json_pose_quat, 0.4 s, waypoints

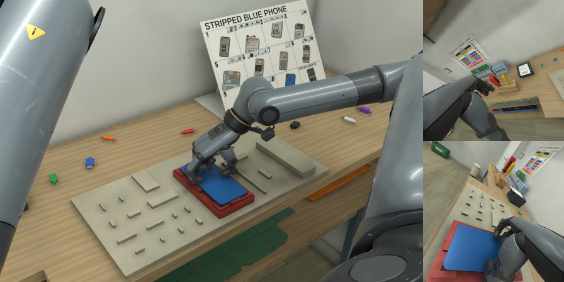R 470 -309 37, 1 -1 -100, 78 62 0, 28, tips 17 16 107, 27 76 108, 6 44 75, -13 40 67. L 515 195 407, 0 0 -100, -100 0 0, 96, tips 17 13 122, 29 -106 123, 6 -107 125, -18 -107 121. Base. Camera 125 413 662, 36 -76 -55, -90 -43 1
{"right": {"position": [0.470, -0.309, 0.037], "rotation": [0.006, 0.434, 0.901, -0.003], "gripper": 0.028, "thumb": [0.017, 0.016, 0.107], "index": [0.027, 0.076, 0.108], "middle": [0.006, 0.044, 0.075], "ring": [-0.013, 0.040, 0.067]}, "left": {"position": [0.515, 0.195, 0.407], "rotation": [0.000, -0.707, 0.707, -0.001], "gripper": 0.096, "thumb": [0.017, 0.013, 0.122], "index": [0.029, -0.106, 0.123], "middle": [0.006, -0.107, 0.125], "ring": [-0.018, -0.107, 0.121]}, "base": [0.000, 0.000, 0.000]}

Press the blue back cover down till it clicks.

{"right": {"position": [0.469, -0.309, 0.020], "rotation": [0.003, 0.434, 0.901, -0.004], "thumb": [0.017, 0.016, 0.108], "index": [0.027, 0.077, 0.110]}, "left": {"position": [0.517, 0.194, 0.407], "rotation": [0.000, -0.707, 0.707, 0.000]}}
